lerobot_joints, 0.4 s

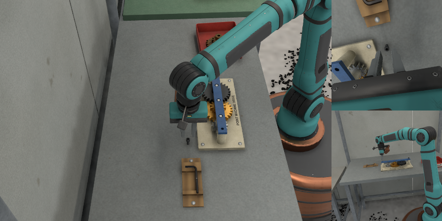R joints -44 6 98 0 76 127, 528 451 61, 0 0 -100, 99 13 0, 22. Camera 469 1198 971, 11 -67 -73, -99 -13 -4
{"j1.pos": -44.0, "j2.pos": 5.8, "j3.pos": 98.3, "j4.pos": 0.0, "j5.pos": 76.0, "j6.pos": 126.6, "grip.pos": 20}

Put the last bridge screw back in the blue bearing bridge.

{"j1.pos": -43.9, "j2.pos": 5.7, "j3.pos": 98.7, "j4.pos": 0.0, "j5.pos": 75.5, "j6.pos": 126.5, "grip.pos": 20}
